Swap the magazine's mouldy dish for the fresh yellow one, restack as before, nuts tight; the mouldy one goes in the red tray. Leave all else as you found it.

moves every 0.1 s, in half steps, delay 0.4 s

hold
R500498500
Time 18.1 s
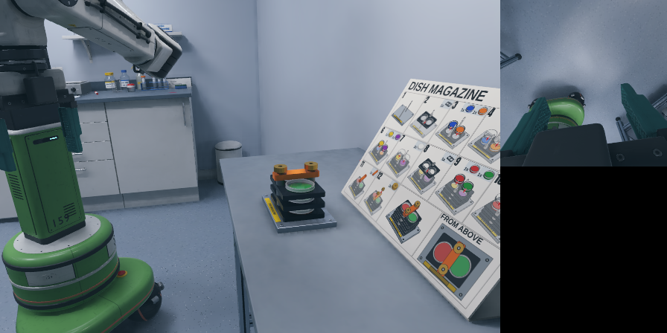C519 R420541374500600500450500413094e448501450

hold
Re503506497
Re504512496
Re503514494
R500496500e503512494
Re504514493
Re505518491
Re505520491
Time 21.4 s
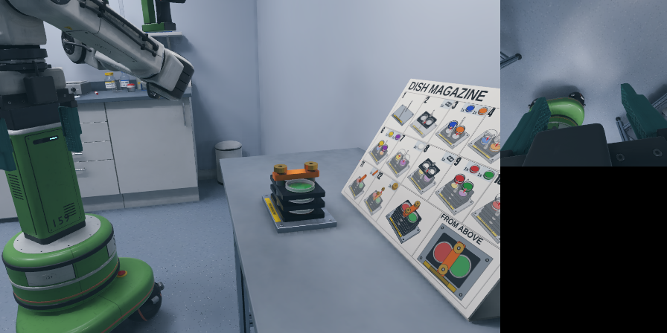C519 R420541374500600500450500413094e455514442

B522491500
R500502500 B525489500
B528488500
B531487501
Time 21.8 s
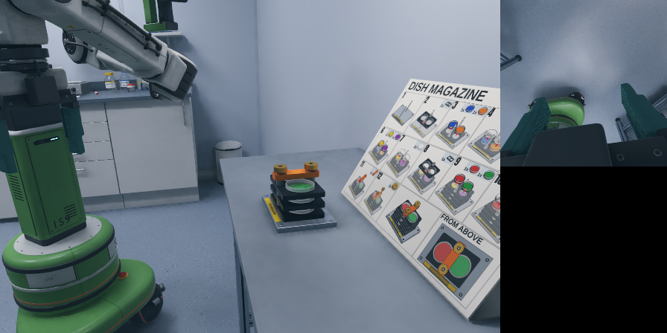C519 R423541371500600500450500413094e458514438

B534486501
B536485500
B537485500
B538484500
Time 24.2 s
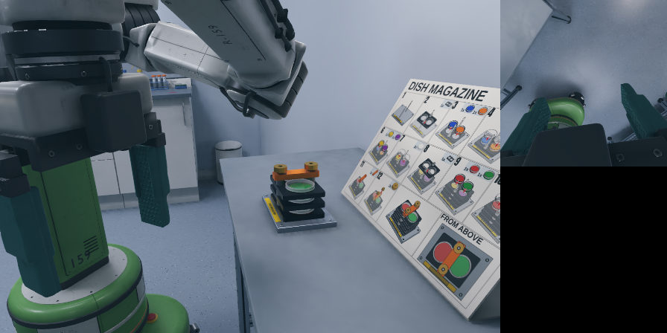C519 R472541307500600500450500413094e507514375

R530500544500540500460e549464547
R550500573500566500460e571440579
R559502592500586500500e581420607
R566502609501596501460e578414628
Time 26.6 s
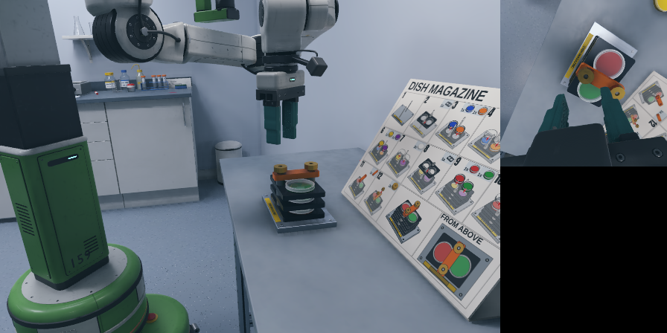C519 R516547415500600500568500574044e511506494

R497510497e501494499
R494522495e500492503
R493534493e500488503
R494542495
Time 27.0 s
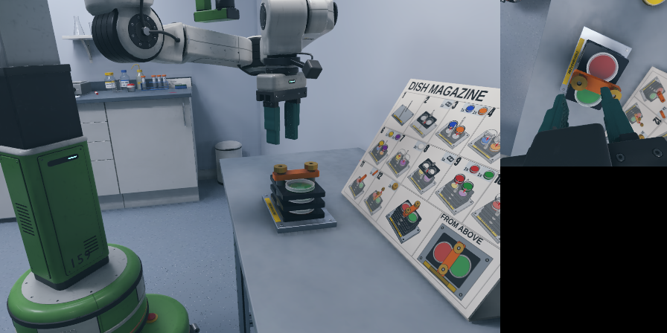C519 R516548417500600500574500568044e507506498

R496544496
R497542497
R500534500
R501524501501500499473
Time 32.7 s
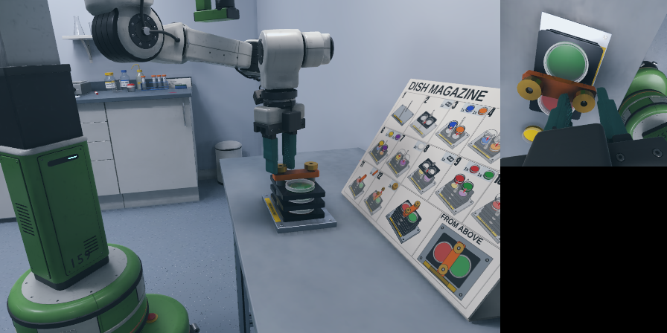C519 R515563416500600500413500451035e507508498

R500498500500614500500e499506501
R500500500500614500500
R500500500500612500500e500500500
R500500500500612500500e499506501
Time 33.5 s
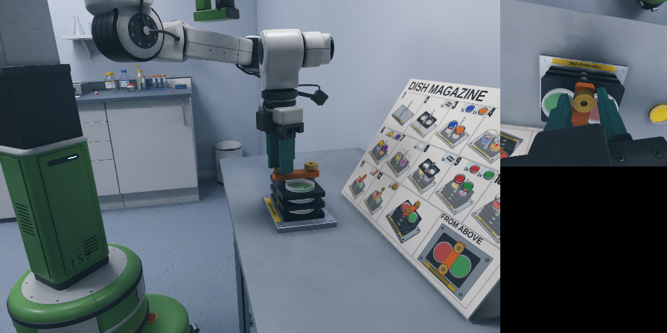C519 R515563416500600500463500593035e507506498

R499500501500600500482
R500500500500556500500
R500498500500518500500
hold
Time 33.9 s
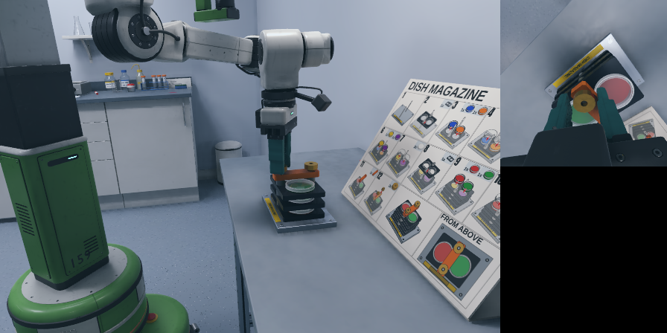C519 R515563416500600500546500589035e507506498

hold
hold
R500500500500484500500
R500500500500442500500
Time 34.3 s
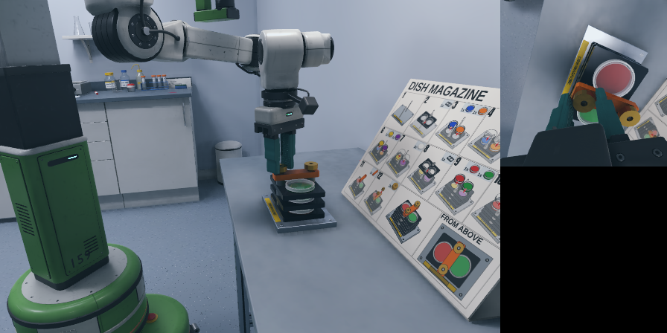C519 R515563416500600500574500567028e507505498

R500500500500402500500
R500500500500386500500
R500500500500382500500
R500500500500382500500
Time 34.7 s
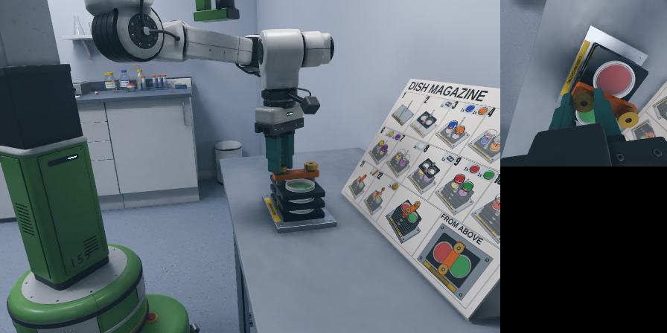C519 R515563416500600500567500574027e507505498

R500500500500382500500
R500500500500382500500
R500500500500382500500e494528495
R500500500500382500500
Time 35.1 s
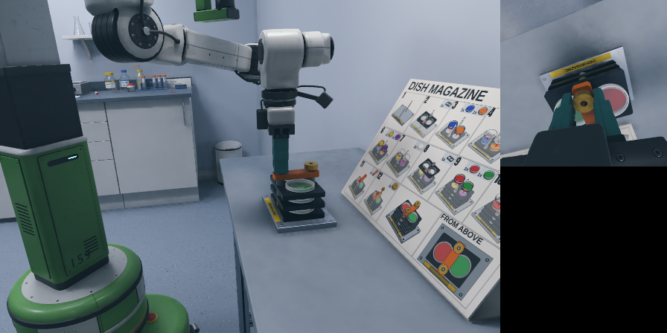C519 R515563416500600500489500599027e506511498

R500500500500382500500
R500500500500386500500e496520496
R500500500500388500500e501492501
R500500500500388500500
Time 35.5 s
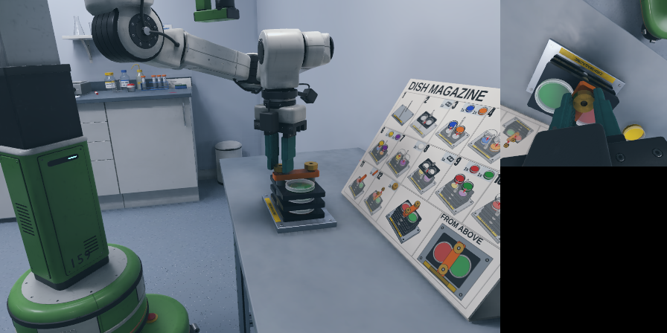C519 R515563416500600500416500555027e505517497

R500500500500388500500e500498500
R500500500500388500500e503490500
R500500500500388500500
R500500500500388500500e500504497
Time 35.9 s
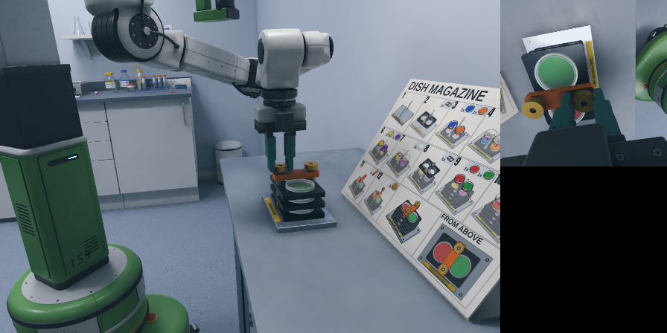C519 R515563416500600500404500473027e504521496

R500500500500388500500e503492500
R500500500500386500500
R500500500500386500500e500502500
R500500500500386500500e501490501
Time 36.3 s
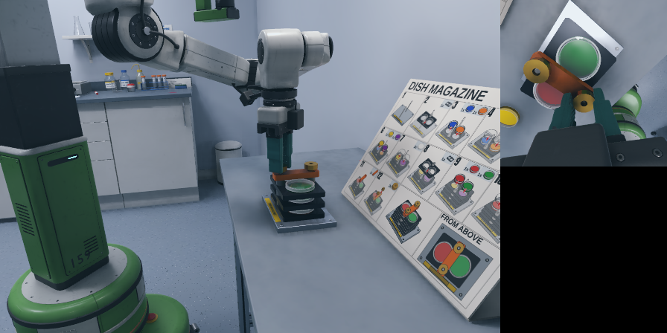C519 R515563416500600500455500411027e504521496

R500500500500384500500
R500500500500384500500e501494501
R500500500500388500514e503490503
R500500500500412500508e501498499
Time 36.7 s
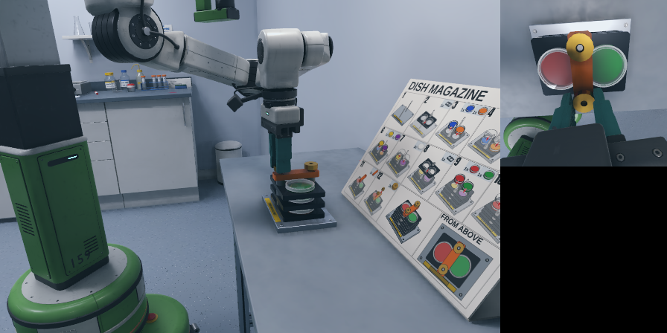C519 R515563416500600500537500407027e504521496

R500500500500448500500e500496503
R500500500500478500500
hold
hold
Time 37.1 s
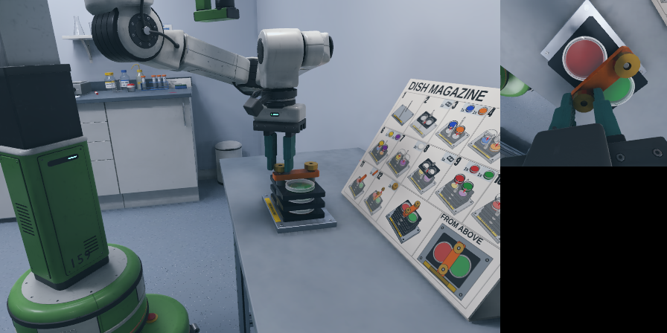C519 R515563416500600500594500465027e504520496

hold
hold
hold
R500500500500550500500
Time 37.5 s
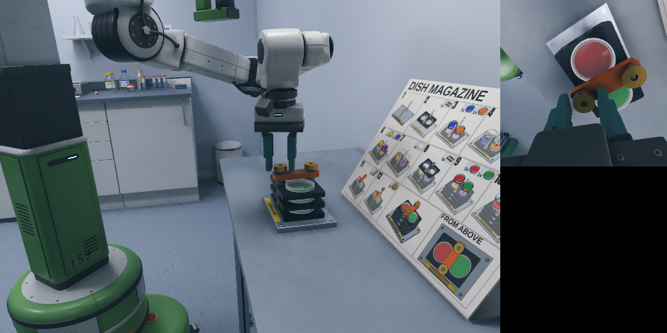C519 R515563416500600500598500480035e504520496

R500500500500598500500e506470508
R499498501500618500500
R497498500500620500500
R500498500500618500500e505470507
R500500500500618500500
R500500500501620501500
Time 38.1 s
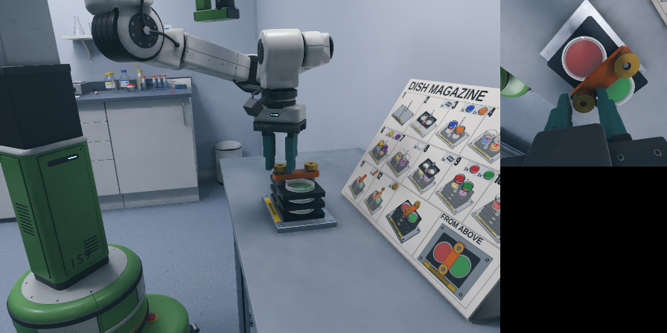C519 R515563416500600500585500447035e505517497

R500500500500620500500e506470500
R500500500500616500500
R499498501500614500500e500490503
R500498500500614500500
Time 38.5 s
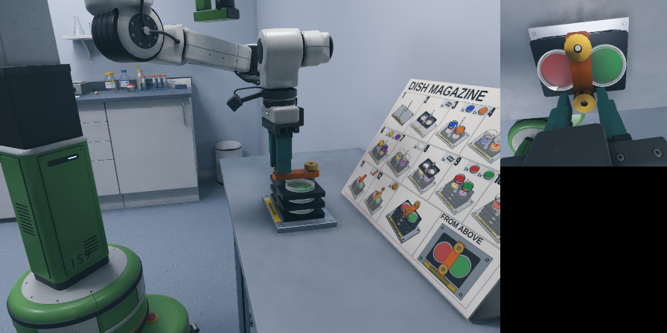C519 R515563416500600500513500401035e506511498

R500500500500614500500e500500500
R500500500500614500500
R500500500500614500500e500500500
R500498500500612500500e500500500
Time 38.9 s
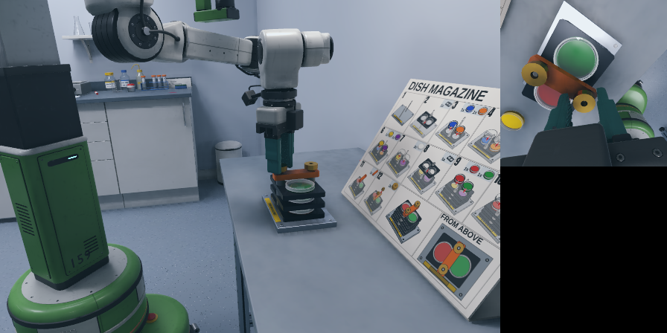C519 R515563416500600500432500427035e507506498

R499498499500612500500e500502500
R500500500500614500500e500502500
R500500500500614500500
R500500500500614500500e500502500
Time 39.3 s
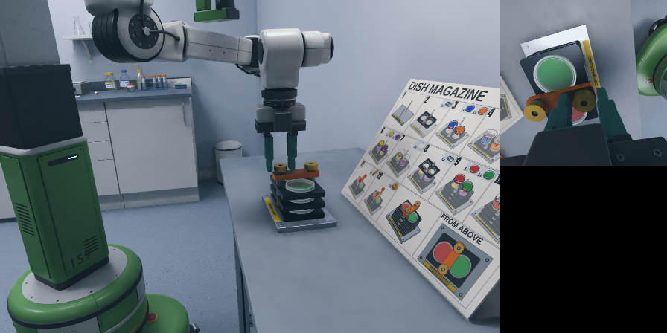C519 R515563416500600500400500503035e507506498

R499498499500614500500
R499500499500614500500e500504500
R500500500500614500500
R500500500500612500500e499506501
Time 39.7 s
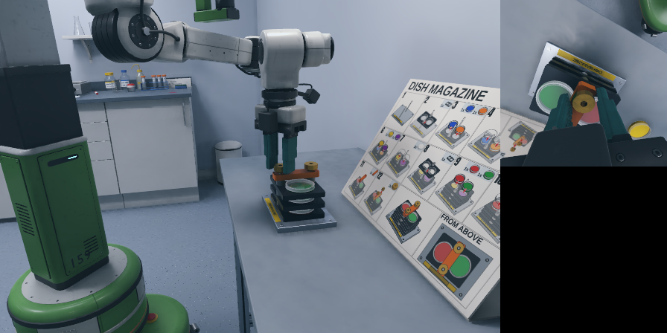C519 R515563416500600500436500577035e507505498

R500498500500612500500
R500498500500600500482e499504501
R500500500500558500500
hold
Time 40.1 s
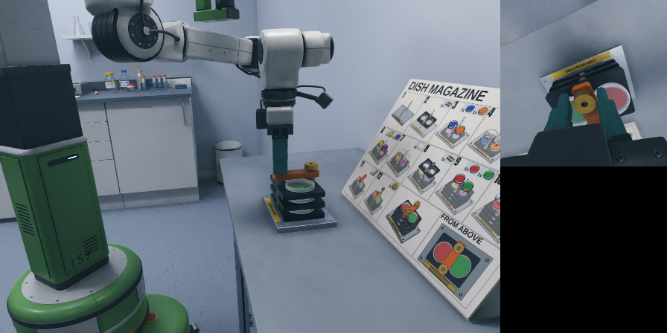C519 R515563416500600500516500599035e507505498

R499500501500502500500
hold
hold
R499498501500484500500
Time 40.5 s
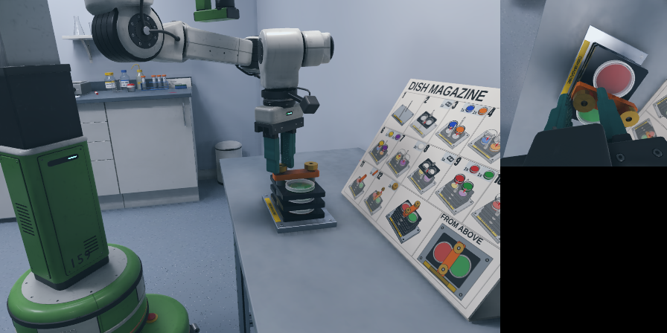C519 R515563416500600500573500568033e507506498

R499498501500440500500
R500498500500400500500
R500498500500384500500
R500498500500382500500
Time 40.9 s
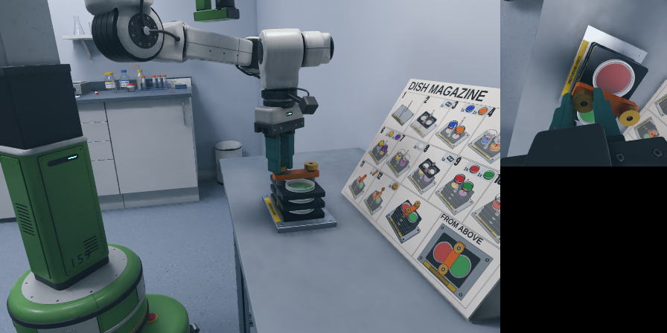C519 R515563416500600500574500567026e507506498

R500498500500380500500
R500498500500380500500
R500498500500380500500
R500498500500380500500
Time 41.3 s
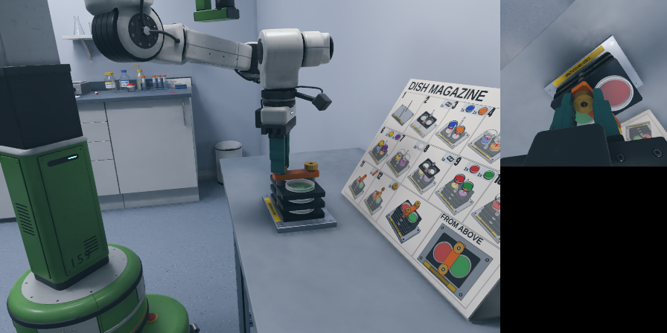C519 R515563416500600500521500598025e506511498

R500498500500380500500e494528495
R500498500500382500500
R499498501500384500500e494518497
R499498501500386500500e499496501
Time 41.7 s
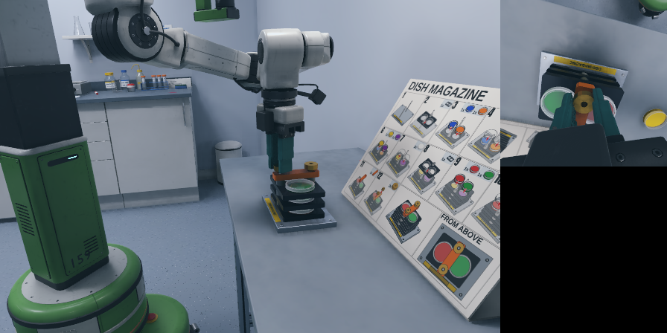C519 R515563416500600500437500578025e505518496

R499498501500386500500
R499498501500386500500e500500500
R499498501500386500500e503492503
R499498501500388500500
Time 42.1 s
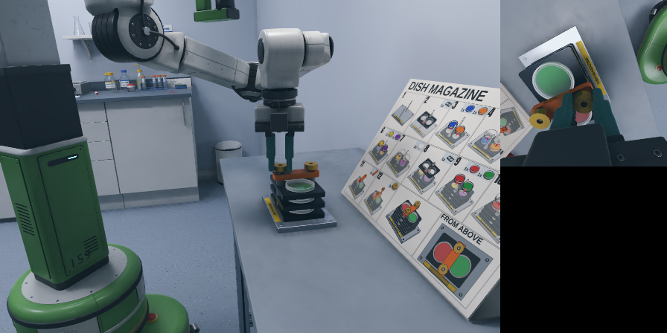C519 R515563416500600500400500501025e504524495

R499498501500388500500e500494503
R499498501500386500500e501490501
R499498501501386501500e500504497
R497498500501386501500e503496500
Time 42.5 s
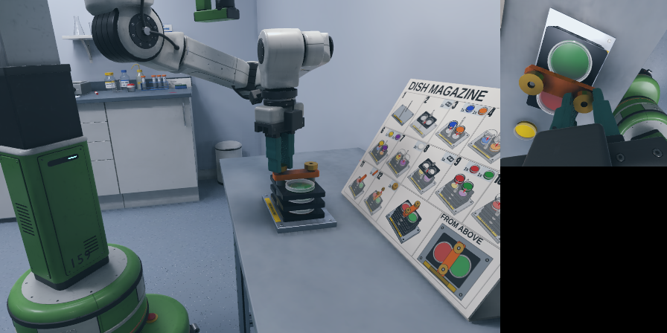C519 R515563416500600500434500425025e504523495

R497498500500386500500e500498500
R497498500500388500500e500500500
R497498500500386500500e503496500
R499498499500384500515e501506496
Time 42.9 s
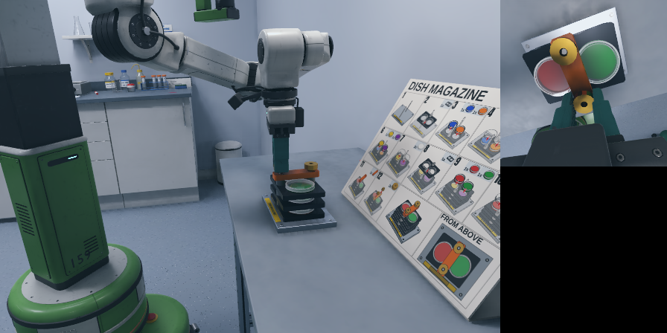C519 R515562416500600500512500401025e503524495

R499498499500412500510
R499498499500458500500
hold
hold
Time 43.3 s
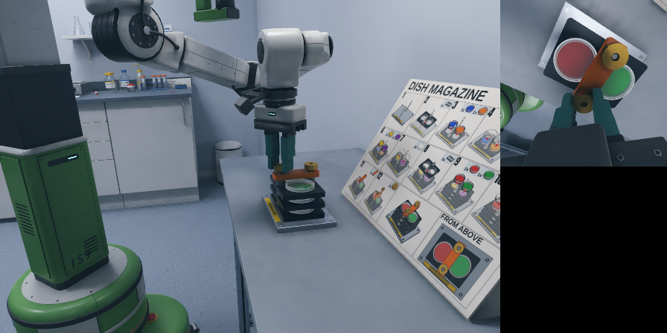C519 R515562416500600500582500443025e504523495

R500500500500532500500
R500500500500578500500e505474510
R500500500500608500500
R500500500500616500500
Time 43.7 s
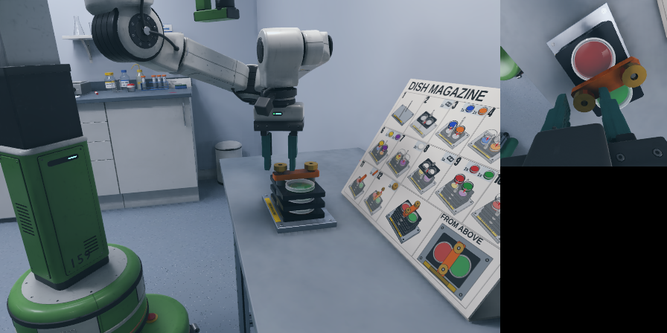C519 R515562416500600500598500480040e503525494

R500500500500618500500e507466507
R500498500500618500500
R499498501500618500500
R499500501501618501500e506470505
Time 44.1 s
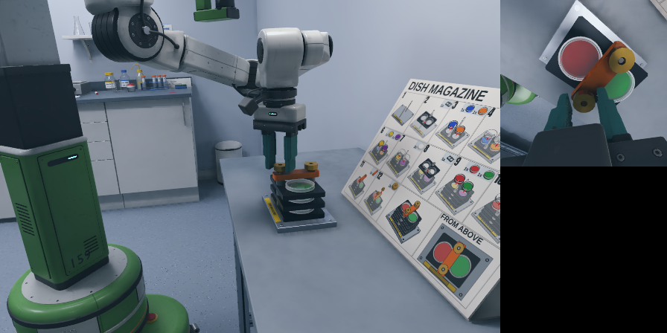C519 R515562416501600500577500437035e504521496

R500500500500618500500
R500498500500618500500
R500498500500618500500e504470504
R500500500500616500500
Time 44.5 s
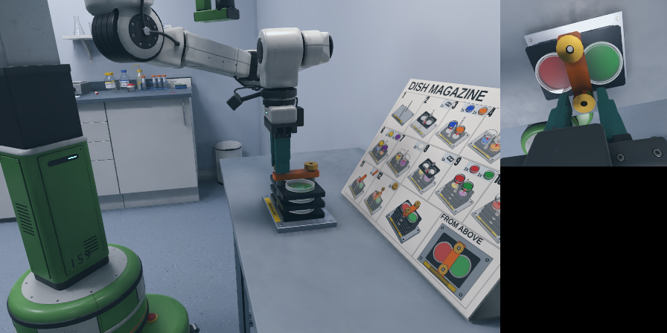C519 R515562416501600500501500400035e505515497

R500500500500616500500
R499500499500614500500e503492497
R500498500500612500500
R500498500500612500500e499506501
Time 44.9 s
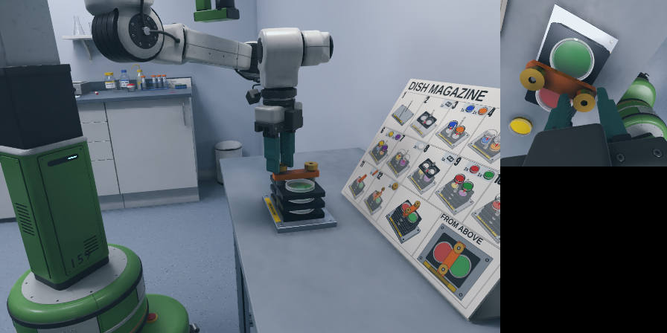C519 R515562416500600500423500436035e506508498

R500498500500612500500
R500500500500612500500e499506501
R500500500500612500500
R500500500500612500500e500502500
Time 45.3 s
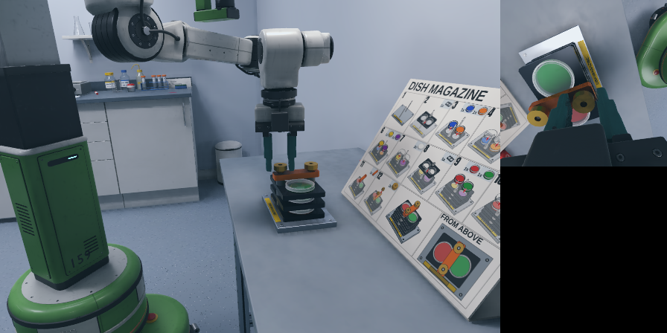C519 R515562416500600500401500516035e507505498

R500498500500612500500
R499498501500612500500e499504501
R499500501500612500500
R499500499500614500500e501498499
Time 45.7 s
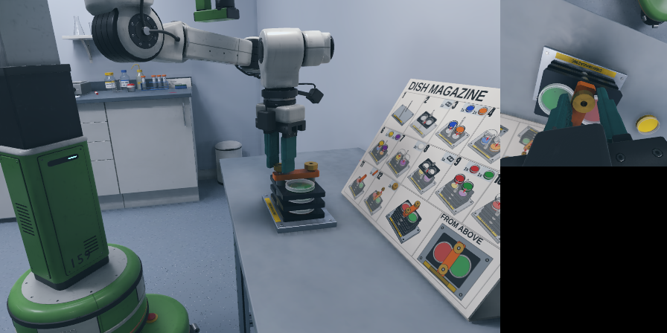C519 R515562416500600500445500584035e507506498

R500500500500608500482e500500500
R500500500500572500500
R500500500500536500500
hold
